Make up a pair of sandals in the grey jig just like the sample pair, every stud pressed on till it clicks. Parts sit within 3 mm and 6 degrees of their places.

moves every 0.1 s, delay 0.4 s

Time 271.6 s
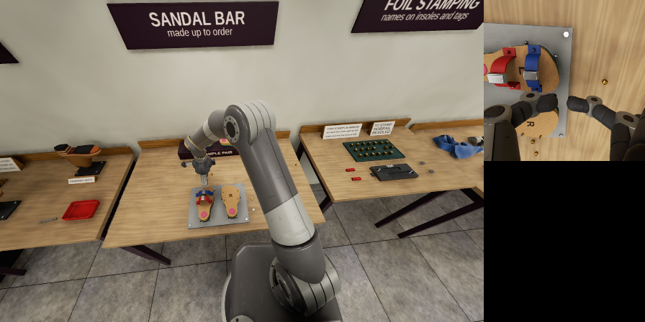C550 R448693379499600499490501599010t500479655i530622659m500512655r470621660e502560323

R501522525
R501517513
R500510504
R500504500
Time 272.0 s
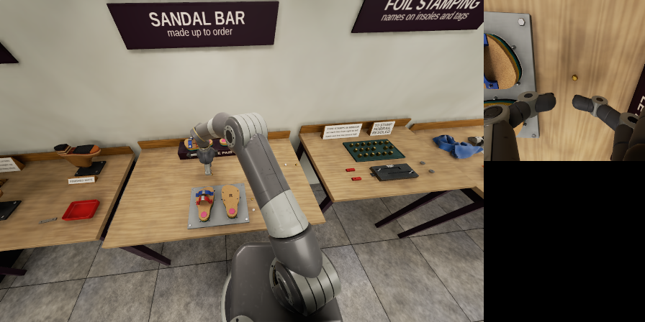C550 R449699399500600499490501599023t500476657i530624657m500522659r470625656e501574333

hold
hold
R499504499
R499509499e501506503
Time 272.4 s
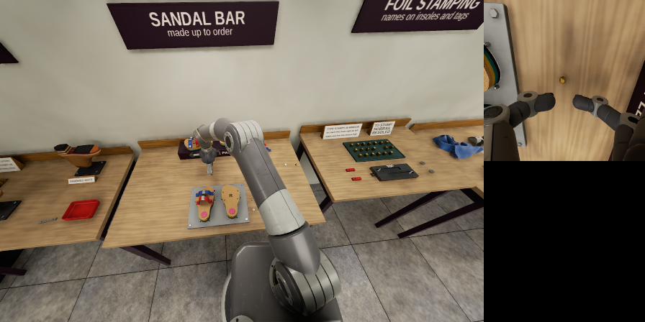C550 R450706405500600500490500599024t500475658i530625657m500522660r470625656e499584338

R499516499e500510505
R499521500e497513504
R500522500e496513503
R500519499e498512504
